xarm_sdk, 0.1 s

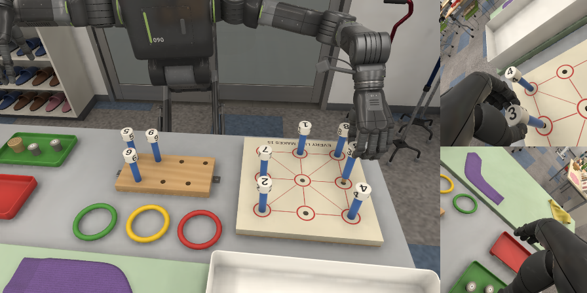R 410 -334 303, 0 0 -100, 100 0 0, 96, tips 15 -12 123, 21 106 124, 4 106 125, -13 107 122, -28 104 102. L 593 477 155, 0 0 -100, -100 -1 0, 26, tips 16 -25 124, 21 -67 125, 5 -66 125, -12 -78 122, -27 -80 109. Camera 1120 171 661, -74 -2 -68, 1 100 -4
right.set_servo_cartesian([409.7, -334.1, 302.7, -179.8, 0.1, 90.0])
right.set_gripper_position(850)
right.move_thumb(15.0, -12.0, 123.1)
right.move_index(21.1, 105.6, 124.2)
right.move_middle(3.9, 106.3, 125.3)
right.move_ring(-12.5, 106.7, 121.6)
right.move_little(-28.1, 104.3, 102.2)
left.set_servo_cartesian([592.6, 477.0, 155.0, 180.0, 0.0, -89.7])
left.set_gripper_position(232)
left.move_thumb(15.7, -25.1, 124.5)
left.move_index(21.1, -66.7, 125.1)
left.move_middle(4.5, -66.0, 124.8)
left.move_ring(-12.4, -78.3, 121.6)
left.move_little(-27.5, -79.9, 109.2)

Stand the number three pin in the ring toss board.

right.set_servo_cartesian([409.8, -333.9, 302.7, -179.9, 0.0, 90.0])
left.set_servo_cartesian([593.1, 477.2, 149.6, 180.0, 0.0, -89.7])
left.set_gripper_position(100)
left.move_thumb(15.8, -35.4, 122.1)
left.move_index(20.7, -61.1, 123.8)
left.move_middle(4.8, -61.0, 123.5)
left.move_ring(-12.4, -78.1, 121.6)
left.move_little(-27.6, -79.5, 109.1)
